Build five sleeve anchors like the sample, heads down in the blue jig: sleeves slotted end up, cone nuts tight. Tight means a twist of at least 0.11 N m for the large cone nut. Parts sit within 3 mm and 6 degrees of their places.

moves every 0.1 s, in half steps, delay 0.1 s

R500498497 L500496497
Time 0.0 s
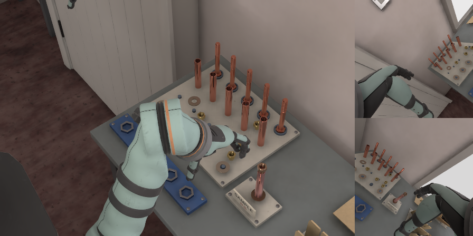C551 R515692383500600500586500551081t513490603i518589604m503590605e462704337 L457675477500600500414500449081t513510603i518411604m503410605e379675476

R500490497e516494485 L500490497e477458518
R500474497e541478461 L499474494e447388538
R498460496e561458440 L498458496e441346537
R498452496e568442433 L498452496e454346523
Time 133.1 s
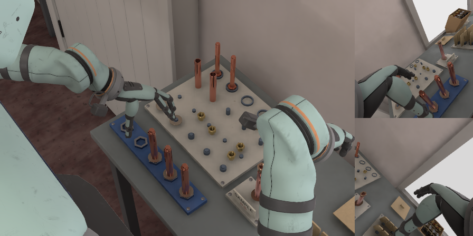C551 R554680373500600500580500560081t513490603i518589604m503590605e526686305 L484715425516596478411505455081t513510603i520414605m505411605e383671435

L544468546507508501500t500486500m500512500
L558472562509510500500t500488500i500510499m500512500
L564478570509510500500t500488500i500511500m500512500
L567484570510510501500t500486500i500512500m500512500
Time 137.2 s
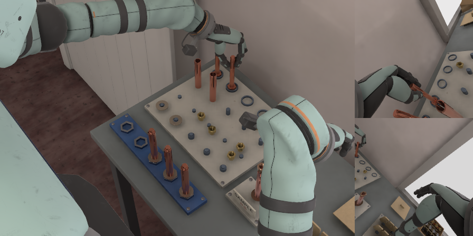C551 R554680373500600500580500560081t513490603i518589604m503590605e526686305 L530725475513599496403512480006t513471605i520453605m505453605e437666443

Lt501493498
hold
Li499504499
hold
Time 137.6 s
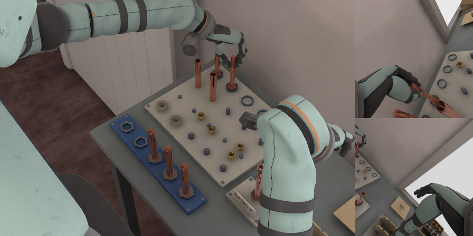C551 R554680373500600500580500560081t513490603i518589604m503590605e526686305 L530725475513599496403512480004t513470604i520452605m506454605e437666443

hold
L498484497t500493498
L498470497
L495448496i499505498
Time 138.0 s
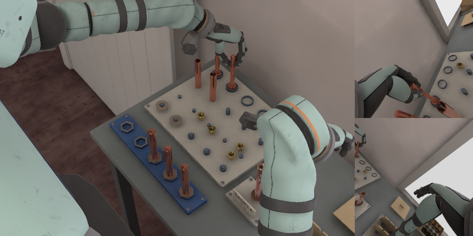C551 R554680373500600500580500560081t513490603i518589604m503590605e526686305 L530724475513599496403512480004t513470604i520452605m506454605e437665444

L493426492500502500500t500492497m499504498
L482410485500504500500t501491497
L471404477500506500500t501490497
L456410467500506500500i499505498m500504498
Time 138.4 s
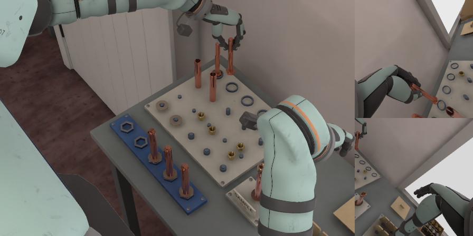C551 R554680373500600500580500560081t513490603i518589604m503590605e526686305 L527708473513599496402512482003t513470604i520453605m505454605e430660449

L443422456498506501500
L432440449498506501500
L424458442498506501500
L419476438497506499500
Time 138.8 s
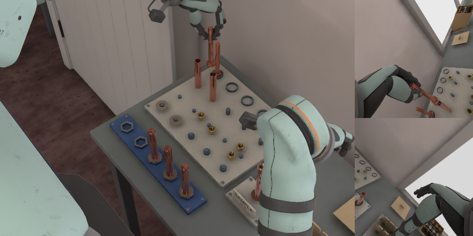C551 R554680373500600500580500560081t513490603i518589604m503590605e526686305 L514693464513599496402512486003t513469604i520453605m505454605e415653454

L418492436497508499500
L418508436498508501500
L419520438498506501500
L423534440498506501500
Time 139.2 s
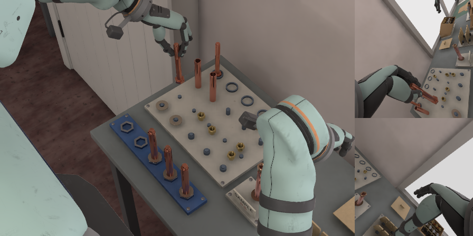C551 R554680373500600500580500560081t513490603i518589604m503590605e526686305 L496693450513599495401512491003t513469604i520453605m505454605e397648453

L427546443500506500500
L434560448500506500500
L443570456498506501500
L459574468498506501500e469538469
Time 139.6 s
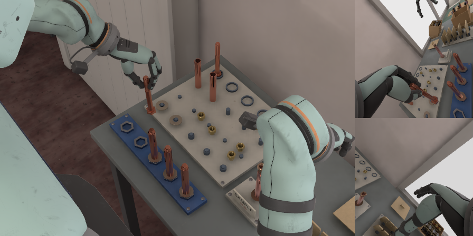C551 R554680373500600500580500560081t513490603i518589604m503590605e526686305 L481705439513599494401513495003t513469604i520453605m505454605e382649448

L474572478
L486554487
L494532494
L500516496
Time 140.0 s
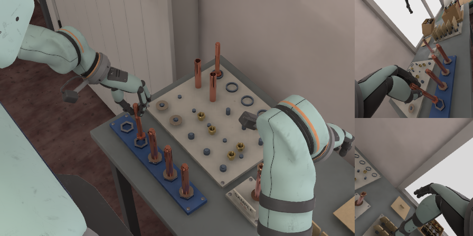C551 R554680373500600500580500560081t513490603i518589604m503590605e527686305 L476719435513599493401513497003t513469604i520453605m505454605e378657442

L499508498
L499502498
hold
hold
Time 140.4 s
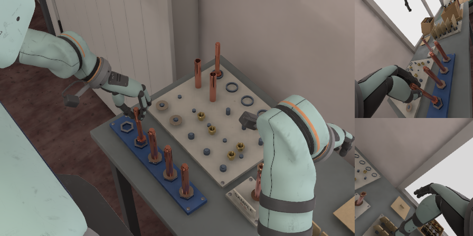C551 R554680373500600500580500560081t513490603i518589604m503590605e526686305 L476721435513599493401512497003t513469604i520453605m505454605e378659441

L496500497500504500500
L493504499500506500500
L496504500
L499502498
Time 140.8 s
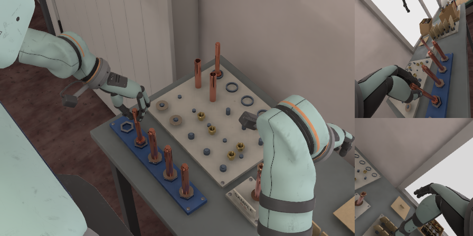C551 R554680373500600500580500560081t513490603i518589604m503590605e526686305 L475723435512599493401512499003t513469604i520453605m505454605e378658442

L501504497
L499504498
L499502498
hold
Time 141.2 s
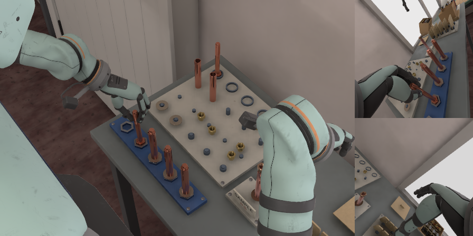C551 R554680373500600500580500560081t513490603i518589604m503590605e526686305 L475724436512599493401512499003t513469604i520453605m505454605e378658442

L501498497
hold
Li498506498m500503499
hold
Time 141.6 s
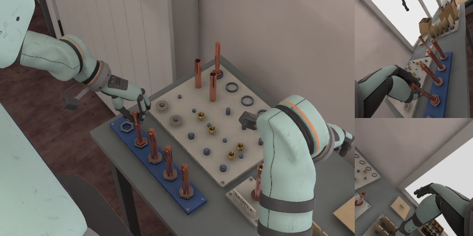C551 R554680373500600500580500560081t513490603i518589604m503590605e526686305 L475725436512599493401512499003t513469604i520453605m505454605e378659441

hold
L498498497
L498500497
L499500498
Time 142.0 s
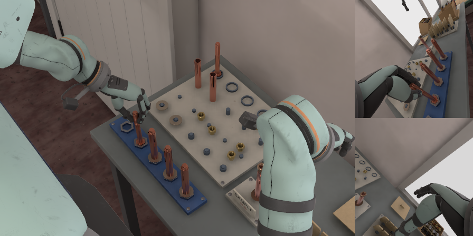C551 R554680373500600500580500560081t513490603i518589604m503590605e526686305 L475725435512599493401512499003t513469604i520452605m505454605e378659441

L499500498
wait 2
Lt500495498i500503499m500502499
L501498497t500501500i500501500m500501500
L501496497i500499500m500499500
L499494498t500502500i499498500m500498500
L499490498t500502500i500497500m500497500
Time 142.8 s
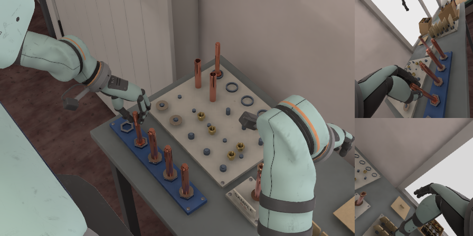C551 R554680373500600500580500560081t513490603i518589604m503590605e526686305 L475725436512599493401512499006t513471604i520451606m505454605e378659441

L499484498t500503500i500497500m500496500
L498470497t500508500i500492500m500490500
L500458496t500506500
L501462497t500505500i500495500
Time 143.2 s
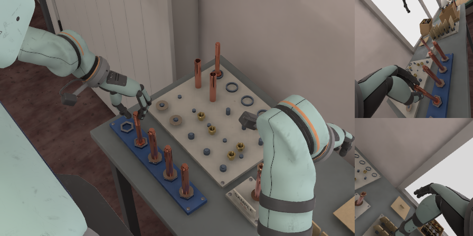C551 R554680373500600500580500560081t513490603i518589604m503590605e526686305 L475720436512599493401512499017t513476604i520446606m505447605e378657442

L499474498
L500486496500502500500
hold
hold
